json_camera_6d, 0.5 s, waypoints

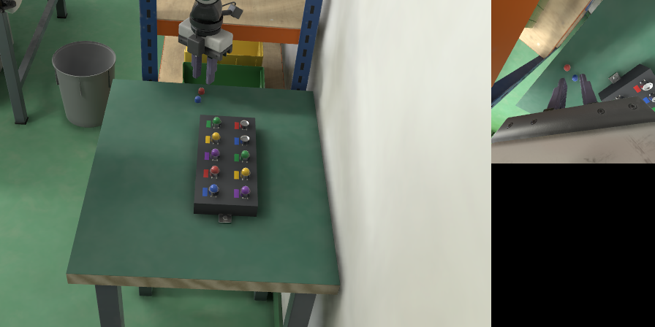R -94 -199 1411, -9 72 69, 84 43 -34, 25. Camera 1701, 8 -72 -69
{"arm": {"position": [-0.094, -0.199, 1.411], "rotation": [0.540, -0.549, 0.638, 0.837, 0.427, -0.341], "gripper": 0.025}}

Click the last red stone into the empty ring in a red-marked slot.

{"arm": {"position": [-0.100, -0.189, 1.442], "rotation": [0.492, -0.570, 0.658, 0.866, 0.395, -0.306], "gripper": 0.025}}
